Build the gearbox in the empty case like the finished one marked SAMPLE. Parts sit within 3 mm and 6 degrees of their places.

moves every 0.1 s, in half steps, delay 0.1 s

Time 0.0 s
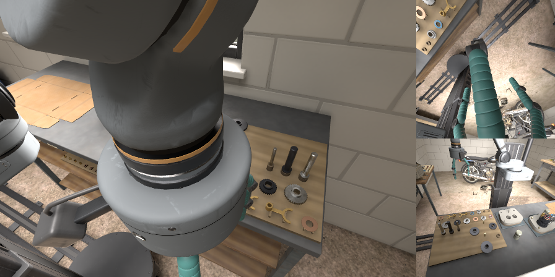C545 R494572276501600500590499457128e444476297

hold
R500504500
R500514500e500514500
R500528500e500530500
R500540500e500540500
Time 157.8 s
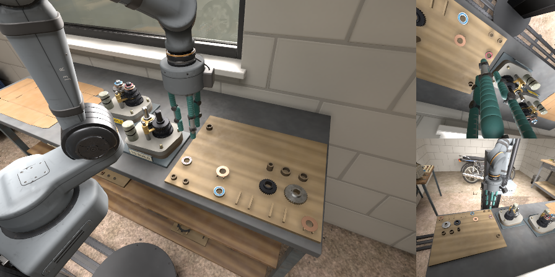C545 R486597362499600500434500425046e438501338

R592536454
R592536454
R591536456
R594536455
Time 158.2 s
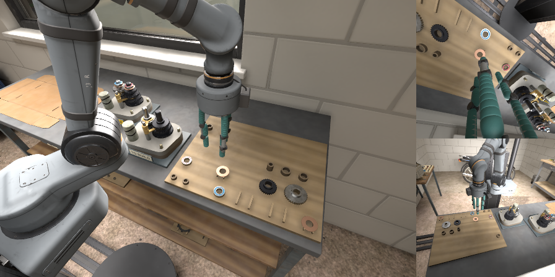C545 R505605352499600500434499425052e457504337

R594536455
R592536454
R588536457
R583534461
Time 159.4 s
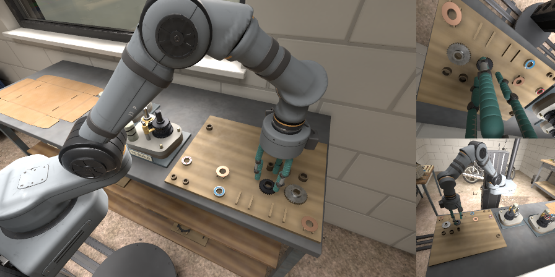C545 R540622336500600500434500425052e489520329

hold
R501514498500500500488
R500526496
R500528496
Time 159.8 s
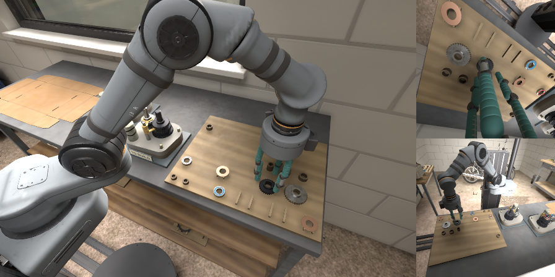C545 R540624336500600500434500425051e489521329

R500522500
R499516502
R500510500
R500504500
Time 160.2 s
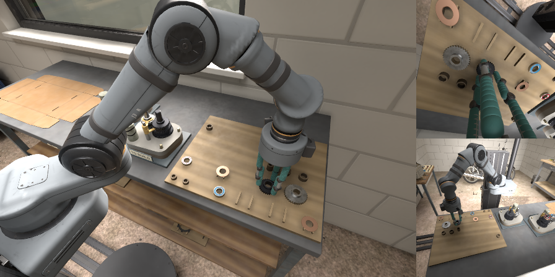C545 R540628336500600500434500425040e491523330

hold
hold
R500500500500500500478
hold
hold
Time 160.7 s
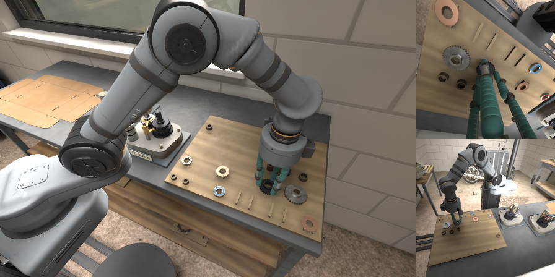C545 R540628336500600500434500425038e491523330

hold
hold
hold
hold
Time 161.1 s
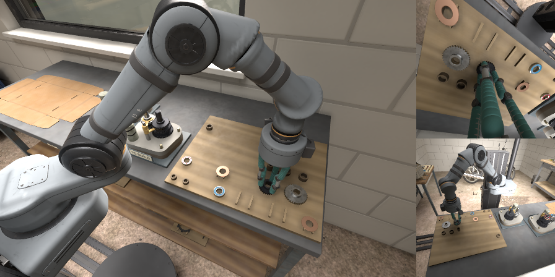C545 R540628336500600500434500425028e491523330

hold
hold
hold
R496476502
R488454509
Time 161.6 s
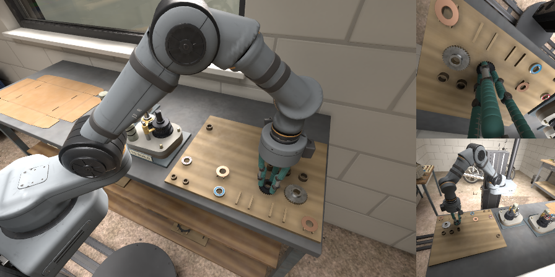C545 R540628336500600500434500425028e491523330

R463448524
R440452539
R425458549
R416462555
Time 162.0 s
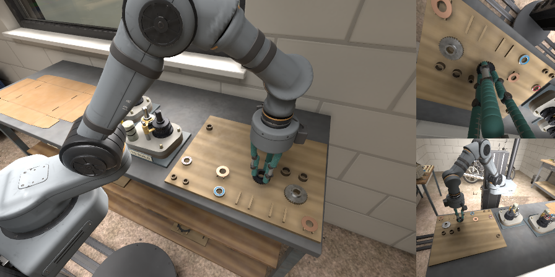C545 R532618340501600500434501425028e482515332

R414464556499500502500
R414464556
R415466557
R415466557
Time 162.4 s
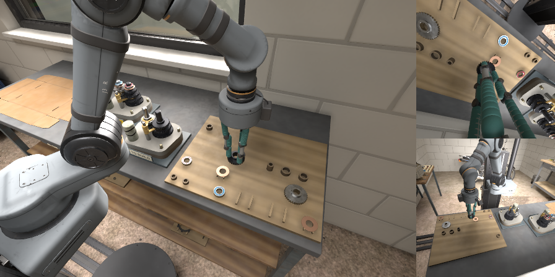C545 R514610352501600500434501425028e465507338

R416466555
R414464556
R414464556
R415466557e435490504
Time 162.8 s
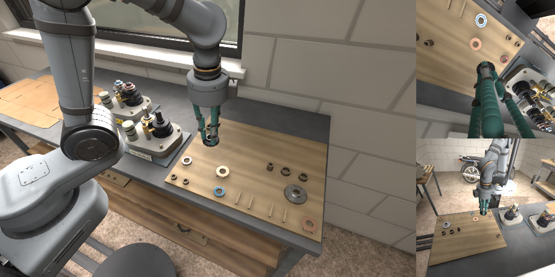C545 R495603364501600500434501425028e448503342

R415466557
R416466555
R416466555
R416466555
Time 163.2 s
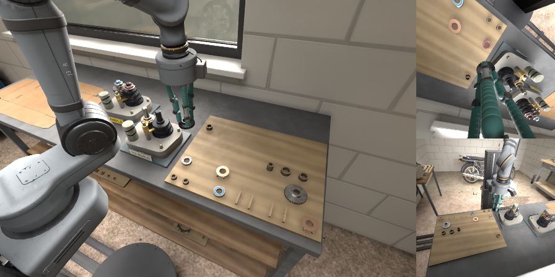C545 R477595376500600500434500425028e433501343

R418472554
R424480550500500500500
R444494539
R465506524
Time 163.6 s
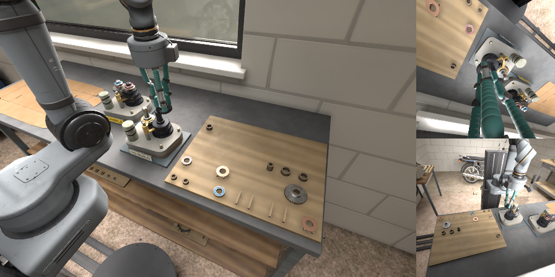C545 R459589388501600500434500425028e422501344

R485512510
R496510502
R500506500
R500504500
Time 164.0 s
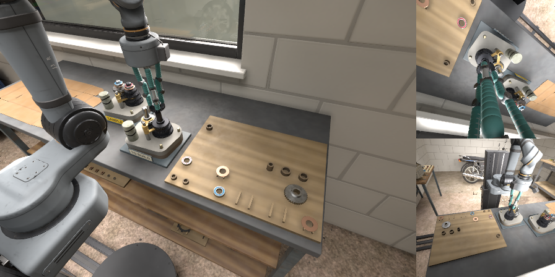C545 R454591391500600500434500425028e421501346

hold
hold
R500500500
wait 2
R496508502
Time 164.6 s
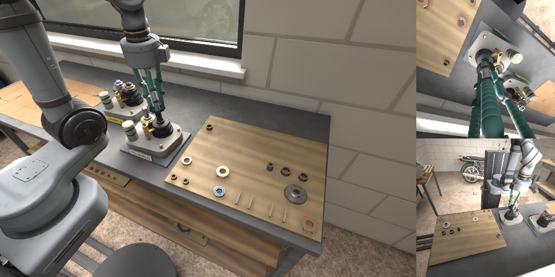C545 R454592391500600500434500425028e421501346

R495516504
R496516502
R499512502
R500508500
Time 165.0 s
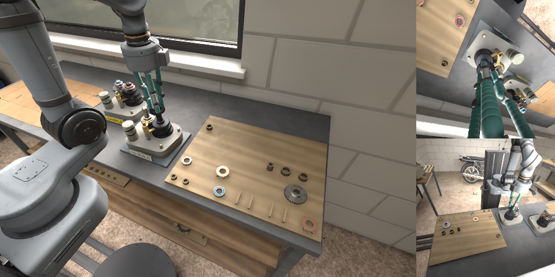C545 R453595392500600500434500425028e421501347

hold
hold
hold
R500516500
R500534500
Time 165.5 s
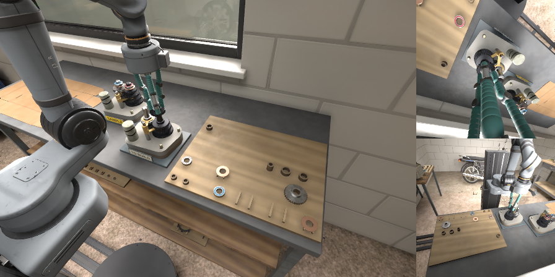C545 R453596392500600500434500425028e421501347

R500536500
R500528500
R500518500
R500512500500500500510
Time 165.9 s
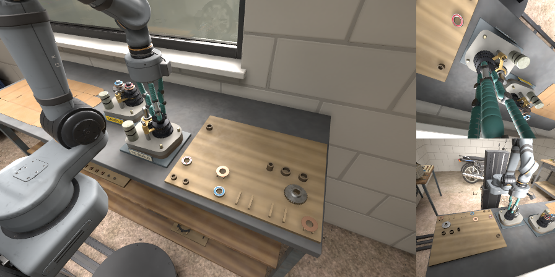C545 R453603392500600500434500425028e423501350

R500506500500500500509
hold
hold
hold
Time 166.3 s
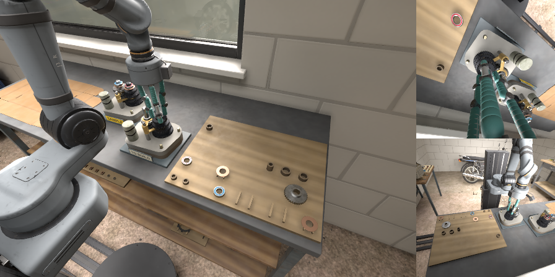C545 R453605392500600500434500425037e423501351

hold
R500474500
R503448499500500500516
R510440494
